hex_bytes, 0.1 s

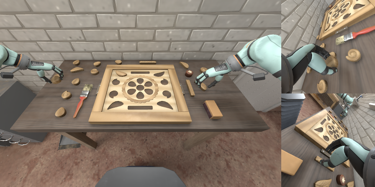R 300 351 322, 0 100 0, -99 0 15, 33, tips 13 17 104, 18 62 105, 3 64 105. L -441 371 384, -1 100 0, -81 0 -59, 36, tips 13 -13 104, 18 -61 105, 3 -61 105. Base. Head 0 40. Camera 452, 0 79 62, 100 0 0

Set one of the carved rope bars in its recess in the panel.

7B681780C80080A7D98DE8008008008008008008008008008DB6B97F38067FF96CBF1800800800800800800800800800800800800800800
